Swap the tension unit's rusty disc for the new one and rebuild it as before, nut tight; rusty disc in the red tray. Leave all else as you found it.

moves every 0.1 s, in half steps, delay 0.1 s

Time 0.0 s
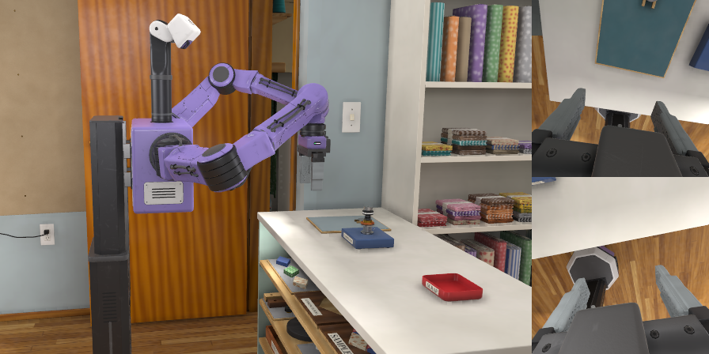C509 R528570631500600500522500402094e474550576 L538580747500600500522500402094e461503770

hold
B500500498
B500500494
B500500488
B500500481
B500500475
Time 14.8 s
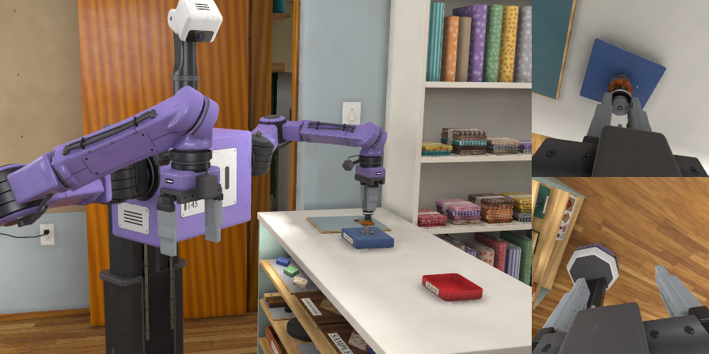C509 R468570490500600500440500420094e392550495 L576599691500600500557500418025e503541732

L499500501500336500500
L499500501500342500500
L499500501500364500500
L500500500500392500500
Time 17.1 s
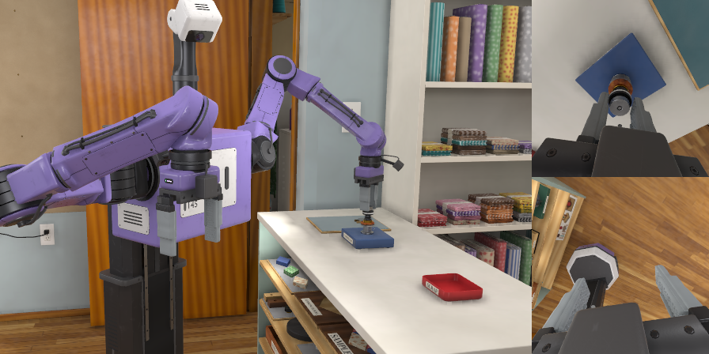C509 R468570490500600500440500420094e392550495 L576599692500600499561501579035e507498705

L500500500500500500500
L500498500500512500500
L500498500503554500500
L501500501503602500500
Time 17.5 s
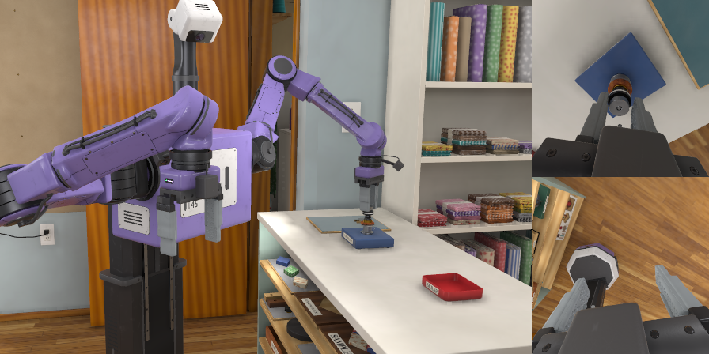C509 R468570490500600500440500420094e392550495 L576599692500600499567501575035e507499706

L501500501501638499500e483564573
L501500501500656500500e481584586
L501500501500662500500
L501500499500662500500
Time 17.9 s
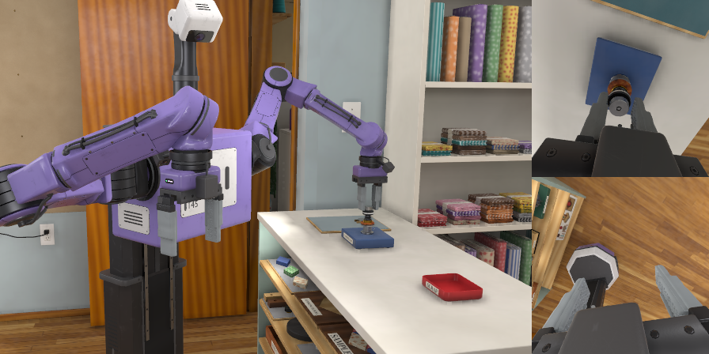C509 R468570490500600500440500420094e392550495 L577599692500600500600500506035e504510718

L501500499500662500500
L501500499500662500500
L500500500501664501500
L500500500500664500500
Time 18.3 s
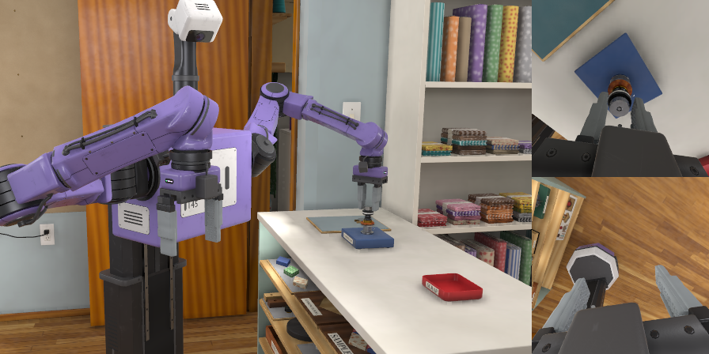C509 R468570490500600500440500420094e392550495 L577599692500600500560500420035e503521725

L500500500500664500500
L500500500500662500500
L500500500501662501500
L500500500501662501500
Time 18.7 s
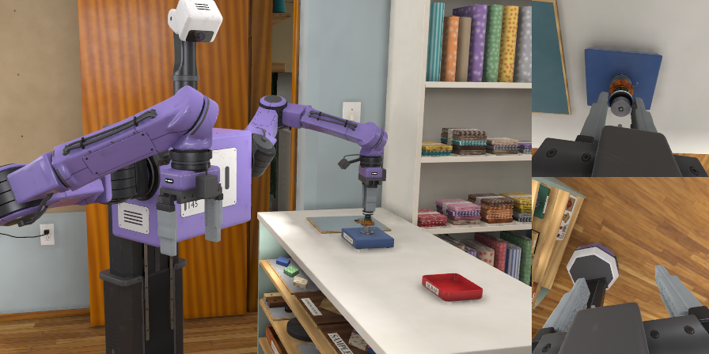C509 R468570490500600500440500420094e392550495 L577599692500600500476500403035e503530729

L500500500501662501500
L500500500500664500500
L500500500500664500500
L500500500500664500500
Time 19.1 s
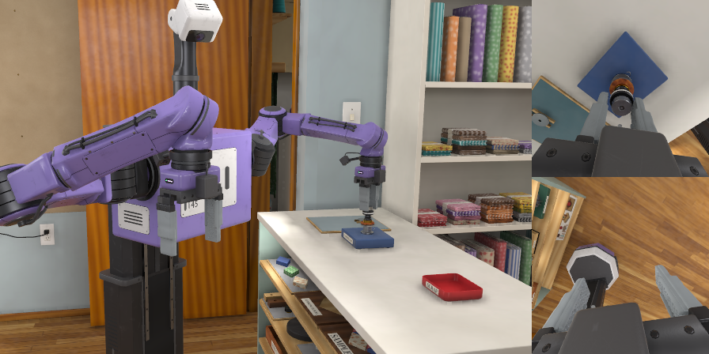C509 R468570490500600500440500420094e392550495 L577599692500600500410500457035e503538732

L499500499501664501500
L500500500501662501500
L500500500501662501500
L500500500499662501500
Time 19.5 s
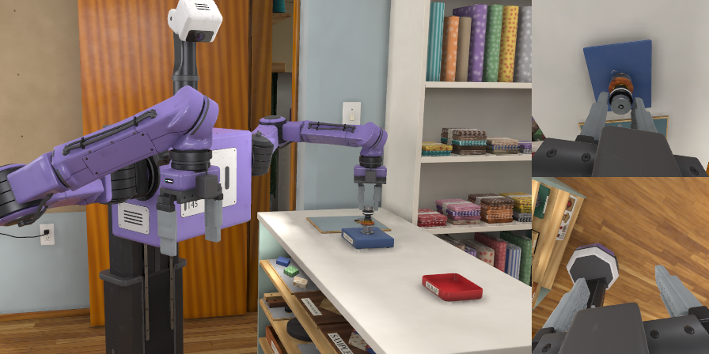C509 R468570490500600500440500420094e392550495 L577599692500600501405500532035e504546733

L500500500499664501500
L500500500499656501500
L500500500500630500500
L500500500500598500484
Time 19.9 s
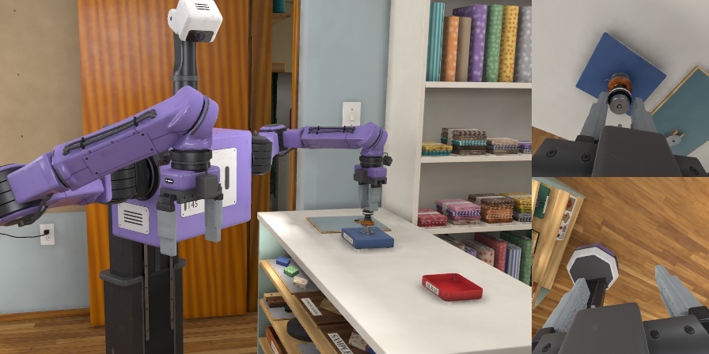C509 R468570490500600500440500420094e392550495 L577599692500600500468500595029e504552733

L500500500500558500500
hold
L499500501500510500500
L499500501500492500492
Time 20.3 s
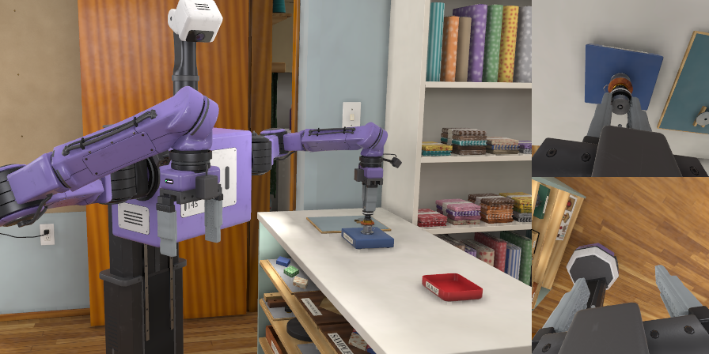C509 R468570490500600500440500420094e392550495 L577599691500600500486500599025e505554733

L499500501500448500500
L499500501500402500500
L499500501500366500500
L499500501501348499500
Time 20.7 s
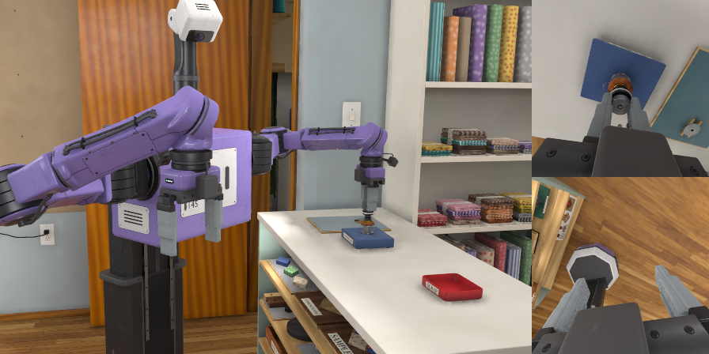C509 R468570490500600500440500420094e392550495 L577599692500600500450500587024e504551733

L500500500501342499500
L500500500501342499500
L500500500500342500500
L500500500500344500500
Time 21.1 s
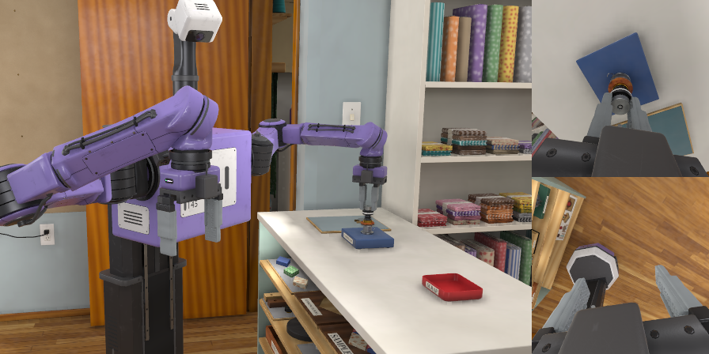C509 R468570490500600500440500420094e392550495 L576599692500600500400500509024e503545733

L503500500500342500500
L503500500500342500500
L503500500501342499500
L503500500501344499500
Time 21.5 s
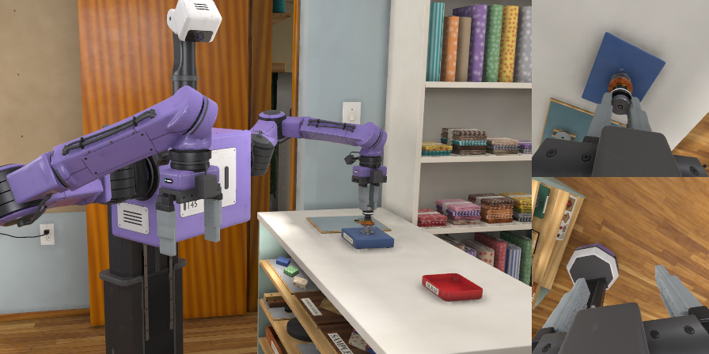C509 R468570490500600500440500420094e392550495 L576599692500600500421500439024e503538732

L504500501501344499500
L504500501501344499500
L504500501501342499500
L506500503501342499500
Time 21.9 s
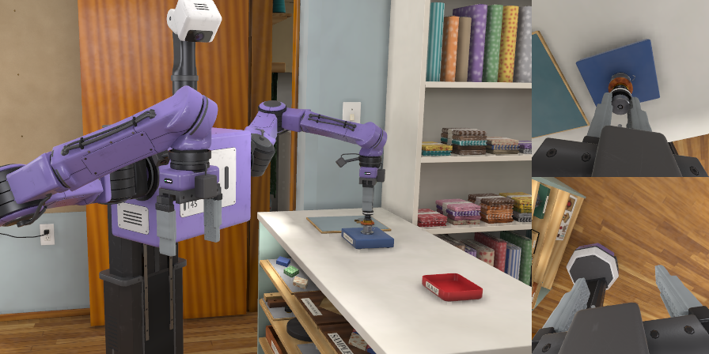C509 R468570490500600500440500420094e392550495 L576599691499600500493500400024e503530729

L506500503501342499500
L506500503501342499500
L506500503501342499500
L504500504503342500500
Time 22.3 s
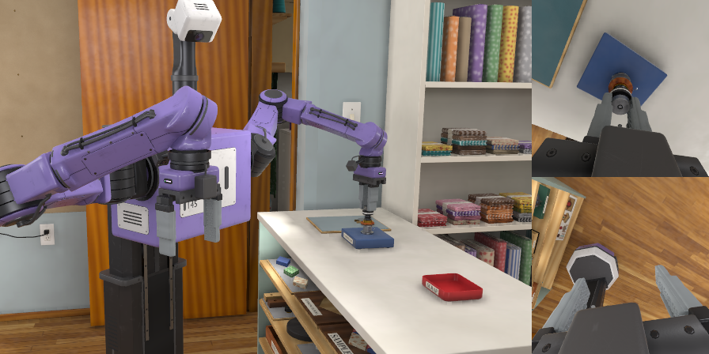C509 R468570490500600500440500420094e392550495 L576599691500600500578500437024e503521725

L504500504503344500500
L504500504503344500500
L503500506503344500500
L503500506503354500500
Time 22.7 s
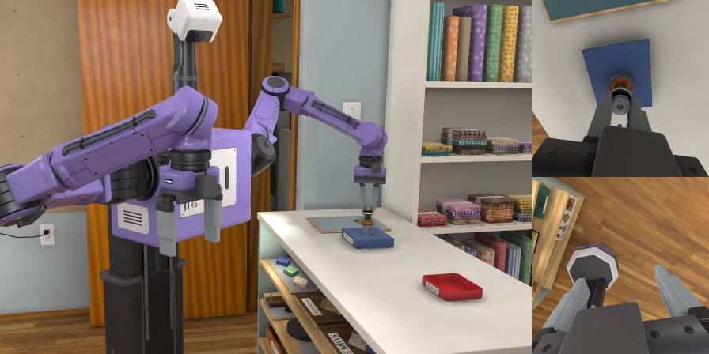C509 R468570490500600500440500420094e392550495 L576599691500600500600500506024e504511718

L503500506503394500500
hold
hold
L501500504500492500500
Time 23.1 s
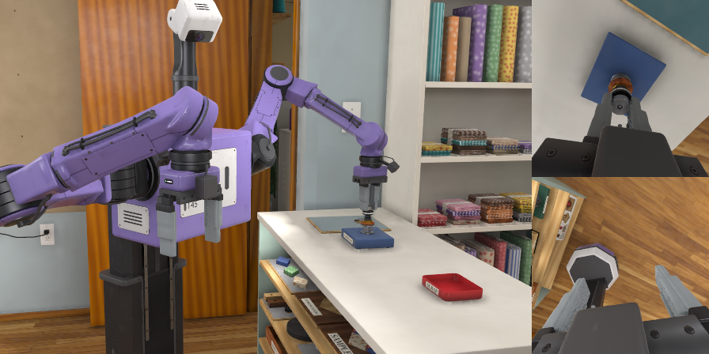C509 R468570490500600500440500420094e392550495 L577599691500600500587500549024e506505713

hold
hold
L501500501
hold
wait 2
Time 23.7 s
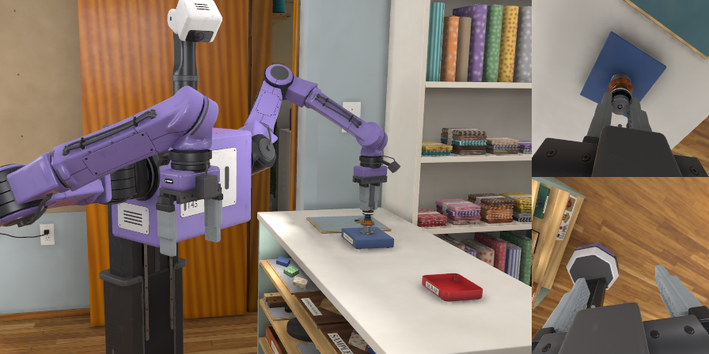C509 R468570490500600500440500420094e392550495 L577599691500600500586500551024e506505713

hold
L500500500500500500500
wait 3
L500500500500500500510
hold
hold
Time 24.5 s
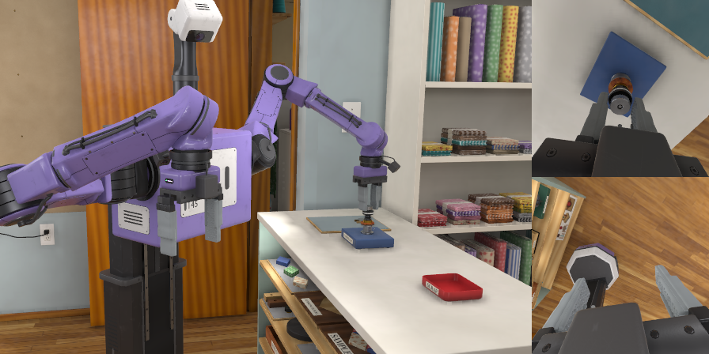C509 R468570490500600500440500420094e392550495 L577599691500600500586500551034e506505713

hold
L500500500500514500500
L500500503500556500500
L500500506500600500500
L500500506500632500500
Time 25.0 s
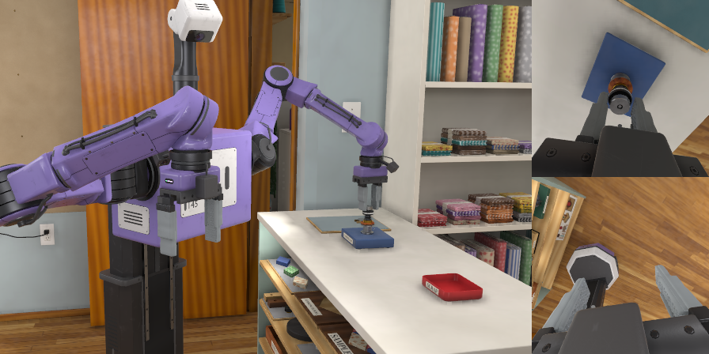C509 R468570490500600500440500420094e392550495 L577599691500600500595500531034e505507715

L501500504500644500500
L501500501500650500500
L500500500500650500500
L501500499500652500500
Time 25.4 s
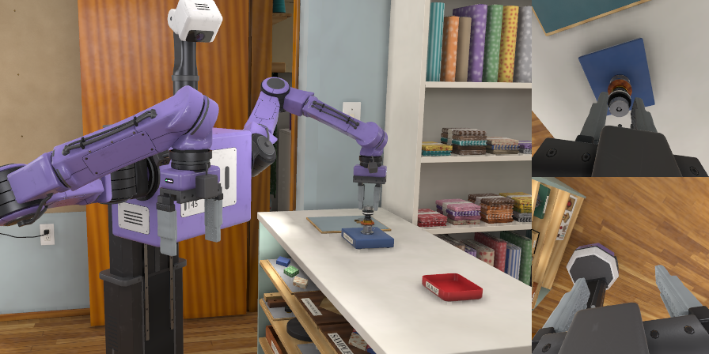C509 R468570490500600500440500420094e392550495 L577599692500600500589500454034e504517723

L500500500500652500500
L500500500501652501500
L500500500501650501500
L500500500501650501500
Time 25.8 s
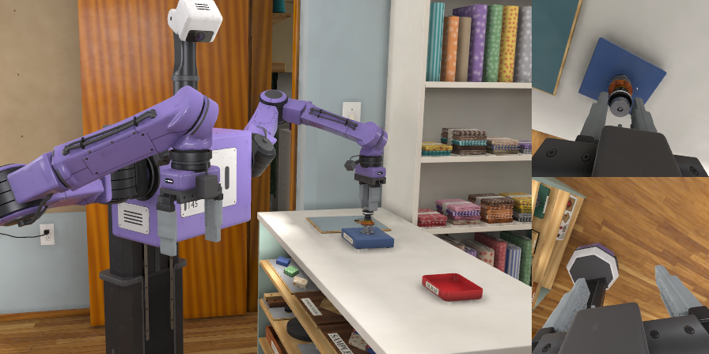C509 R468570490500600500440500420094e392550495 L577599692500600500526500404034e503526728

L500500500500650500500
L500500500500652500500
L500500500500652500500
L500500500501652501500
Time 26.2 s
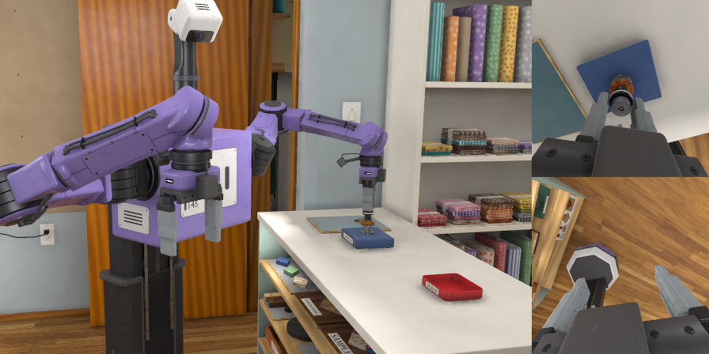C509 R468570490500600500440500420094e392550495 L577599692500600500448500415034e503534731

L500500500501652501500
L500500500501652501500
L500500500499652501500
L500500500499650501500
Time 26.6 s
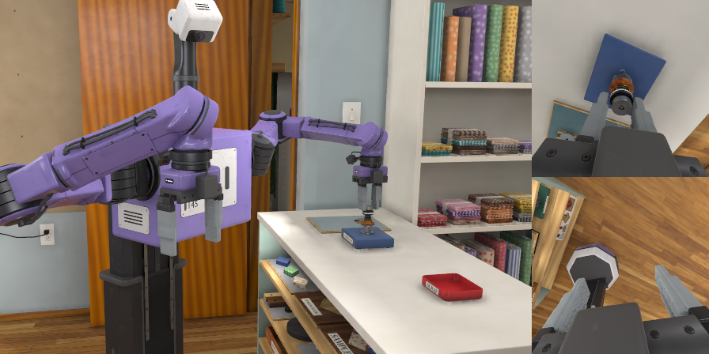C509 R468570490500600500440500420094e392550495 L577599692500600500400500491034e503541732

L500500500500650500500
L500500500500650500500
L499500499500652500500
L499500499500652500500
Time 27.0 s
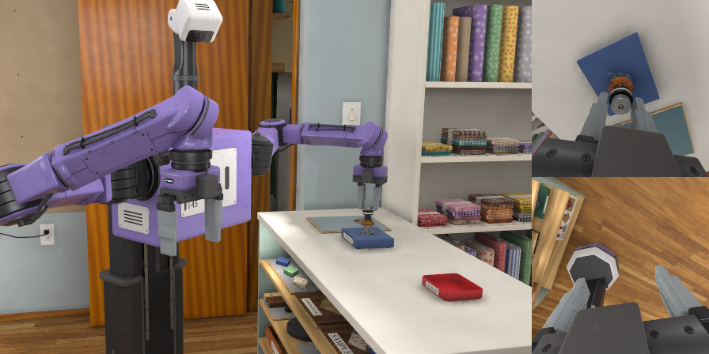C509 R468570490500600500440500420094e392550495 L577599692500600500425500566034e504548733

L500500500500644500500
L500500500500620500500
L500498500500590500484
L500498500500554500500
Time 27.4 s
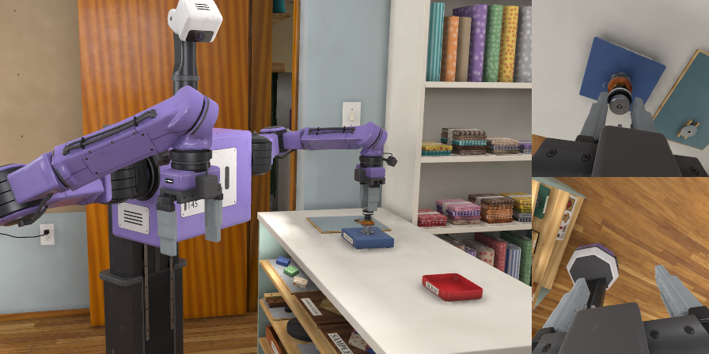C509 R468570490500600500440500420094e392550495 L577599691500600500479500598025e504553733

hold
hold
L500500503500488500500
L500500503500444500500
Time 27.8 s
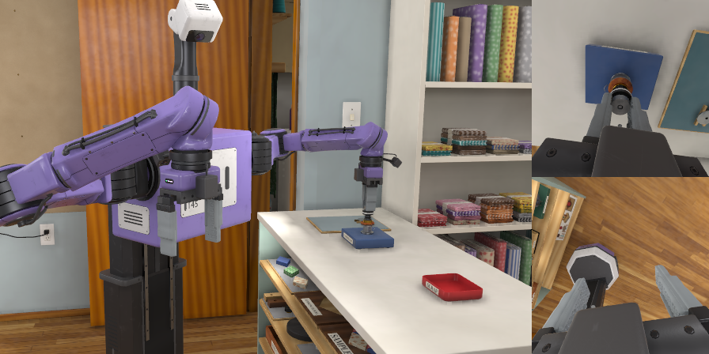C509 R468570490500600500440500420094e392550495 L577599691500600500486500599025e505554733

L500498503500396500490
L500500503500362500500
L500500500500348500500
L500498500501342499500
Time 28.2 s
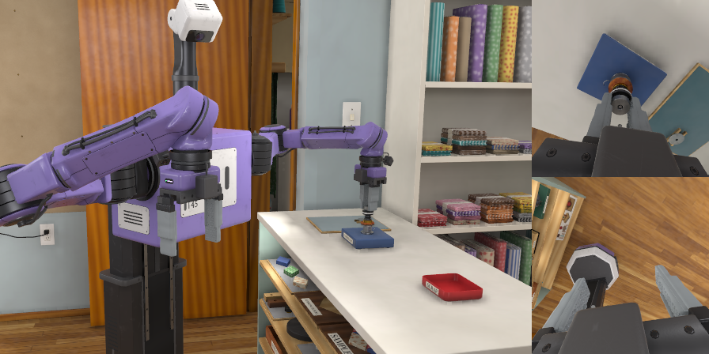C509 R468570490500600500440500420094e392550495 L577599692500600500431500573025e504549733

L500498500501342499500
L500498500501342499500
L501498501500344500500
L503498500500344500500
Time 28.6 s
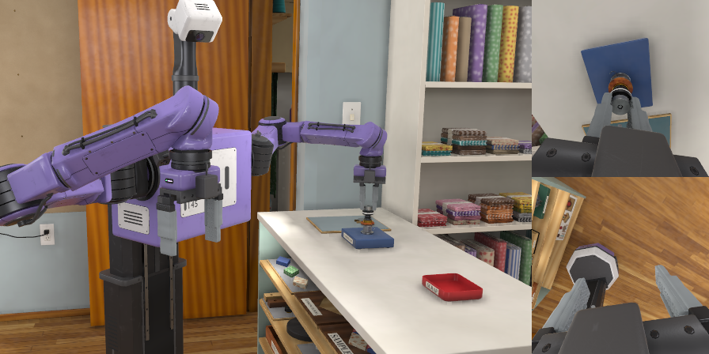C509 R468570490500600500440500420094e392550495 L576599692500600500401500486025e503543732

L503500500500342500500
L503500500500342500500
L503498500501342499500
L504498501501344499500
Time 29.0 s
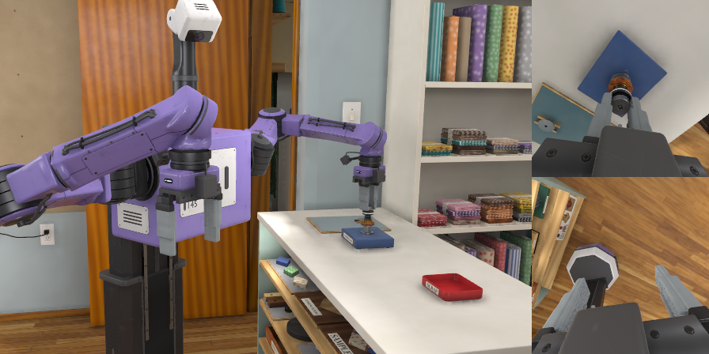C509 R468570490500600500440500420094e392550495 L576599692500600500445500416025e503536731

L504498501501344499500
L504500501501342499500
L506500503501342499500
L506500503501342499500
